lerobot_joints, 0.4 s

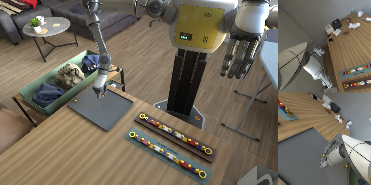R joints 30 92 -90 119 -16 -32 114, 435 -454 72, 0 0 -100, 100 -3 0, 2, tips 18 39 122, 18 67 123, 7 49 67, -12 46 60. L joints 100 63 -58 123 83 -96 81, 581 127 582, 0 0 -100, -100 0 0, 104, tips 9 10 133, 25 -112 135, 6 -113 135, -11 -113 131. Torso joints 777. Base. Camera 1056 46 863, -66 -27 -71, -37 93 -1
{"right_j1.pos": 30.0, "right_j2.pos": 92.4, "right_j3.pos": -90.2, "right_j4.pos": 118.6, "right_j5.pos": -16.0, "right_j6.pos": -31.9, "right_j7.pos": 113.7, "right_grip.pos": 2, "right_thumb_x.pos": 17.8, "right_thumb_y.pos": 39.0, "right_thumb_z.pos": 121.8, "right_index_x.pos": 18.4, "right_index_y.pos": 66.5, "right_index_z.pos": 123.0, "right_middle_x.pos": 7.2, "right_middle_y.pos": 48.5, "right_middle_z.pos": 67.4, "right_ring_x.pos": -11.6, "right_ring_y.pos": 46.4, "right_ring_z.pos": 60.1, "left_j1.pos": 99.7, "left_j2.pos": 62.7, "left_j3.pos": -58.3, "left_j4.pos": 122.9, "left_j5.pos": 83.1, "left_j6.pos": -96.1, "left_j7.pos": 81.5, "left_grip.pos": 100, "left_thumb_x.pos": 8.8, "left_thumb_y.pos": 10.0, "left_thumb_z.pos": 133.1, "left_index_x.pos": 24.9, "left_index_y.pos": -112.4, "left_index_z.pos": 134.9, "left_middle_x.pos": 6.5, "left_middle_y.pos": -112.6, "left_middle_z.pos": 135.3, "left_ring_x.pos": -11.3, "left_ring_y.pos": -113.2, "left_ring_z.pos": 131.3, "t1.pos": 776.5, "forward.pos": 0.0, "left.pos": 0.0, "turn_left.pos": 0.0}

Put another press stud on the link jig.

{"right_j1.pos": 36.8, "right_j2.pos": 82.2, "right_j3.pos": -94.3, "right_j4.pos": 127.9, "right_j5.pos": -7.5, "right_j6.pos": -50.8, "right_j7.pos": 107.1, "right_grip.pos": 0, "right_thumb_x.pos": 17.8, "right_thumb_y.pos": 44.8, "right_thumb_z.pos": 119.9, "right_index_x.pos": 19.4, "right_index_y.pos": 61.0, "right_index_z.pos": 120.8, "right_middle_x.pos": 7.2, "right_middle_y.pos": 47.8, "right_middle_z.pos": 68.0, "right_ring_x.pos": -11.1, "right_ring_y.pos": 46.0, "right_ring_z.pos": 60.5, "left_j1.pos": 99.7, "left_j2.pos": 62.7, "left_j3.pos": -58.3, "left_j4.pos": 122.9, "left_j5.pos": 83.1, "left_j6.pos": -96.2, "left_j7.pos": 81.5, "left_grip.pos": 100, "left_thumb_x.pos": 8.8, "left_thumb_y.pos": 10.0, "left_thumb_z.pos": 133.1, "left_index_x.pos": 24.9, "left_index_y.pos": -112.4, "left_index_z.pos": 134.9, "left_middle_x.pos": 6.5, "left_middle_y.pos": -112.6, "left_middle_z.pos": 135.3, "left_ring_x.pos": -11.3, "left_ring_y.pos": -113.2, "left_ring_z.pos": 131.3, "t1.pos": 776.0, "forward.pos": 0.0, "left.pos": 0.0, "turn_left.pos": 0.0}
